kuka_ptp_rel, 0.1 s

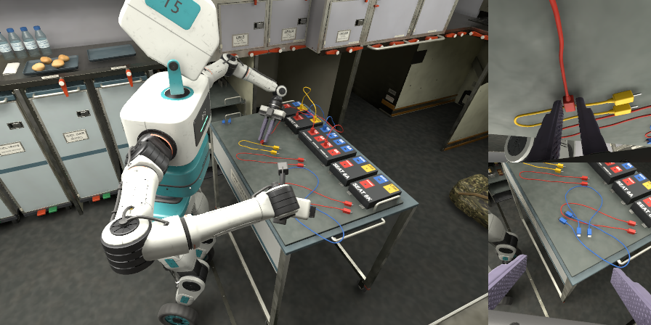R joints 128 71 -124 107 -46 67 120, 429 -228 1068, 6 62 -78, 99 -10 0, 128. L joints 68 78 -97 72 129 -84 -130, 325 438 833, -24 -60 -77, 93 -37 0, 21. Torso joints 383. Base. Camera 387 -817 1728, -10 76 -64, 99 14 1

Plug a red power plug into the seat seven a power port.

L: GRIP(0.0)
